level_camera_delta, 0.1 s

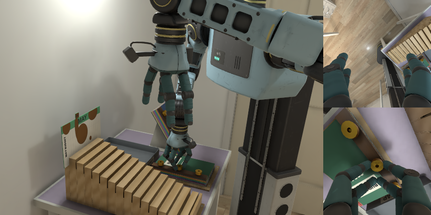R 92 602 1073, 0 100 0, -82 0 -57, 19, tips 19 -18 131, 19 17 131, -19 6 127, -19 -8 127. L 21 220 619, 0 100 0, -40 0 92, 112, tips 19 66 131, 19 -66 131, -19 -66 131, -19 66 131. Base. Camera 663, 2 33 94, 100 -6 0

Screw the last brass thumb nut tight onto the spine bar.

R510500503500570500485t500509497i500486495m500499499r500502499 L500500500500500500500 B500500500
